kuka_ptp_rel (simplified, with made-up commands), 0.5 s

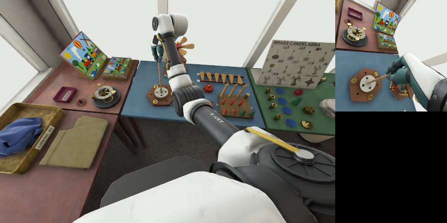R joints 56 0 67 16 -90 -23, 667 -182 300, -1 0 -100, 88 47 -1, 0, tips 15 42 124, 24 52 126, 6 52 125, -10 40 66, -21 39 59. Torso joints 442. Base. Camera 60 -26 732, 52 -18 -84, -32 -95 0

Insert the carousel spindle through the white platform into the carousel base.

PTP_REL {A1 0.06, A2 -0.07, A3 -0.62, A4 0.22, A5 1.13, A6 -0.10}
SET_thumb({thumb_x -0.3, thumb_y -0.2, thumb_z 0.8})
SET_index({index_x 0.6, index_y -0.2, index_z 0.0})
SET_middle({middle_x 0.1, middle_y -0.3, middle_z 0.0})
SET_ring({ring_x 0.1, ring_y 0.2, ring_z -3.6})
SET_little({little_x 0.0, little_y 0.5, little_z -3.6})
